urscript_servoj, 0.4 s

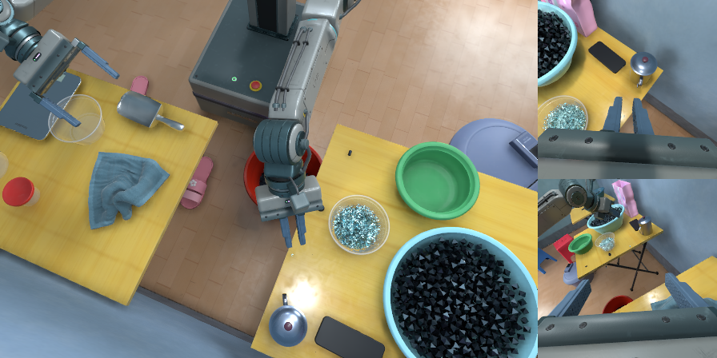R joints 26 0 78 59 -85 126, 667 -59 311, 20 85 -48, 90 -35 -25, 110. L joints 31 8 65 -14 -61 -146, 771 397 219, 54 35 -76, 54 -84 0, 15. Torso joints 761. Camera 883 411 919, -28 -14 -95, -36 93 -3
servoj([0.4561, -0.0055, 1.3681, 1.0251, -1.4920, 2.1946]) # right
rq_move(0) # right
servoj([0.5403, 0.1444, 1.1288, -0.2436, -1.0651, -2.5550]) # left
rq_move(220) # left
set_torso([0.761])

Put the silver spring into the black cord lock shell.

servoj([0.4566, -0.0067, 1.3700, 1.0235, -1.4935, 2.1973]) # right
servoj([0.5426, 0.1444, 1.1281, -0.2431, -1.0666, -2.5558]) # left
set_torso([0.719])
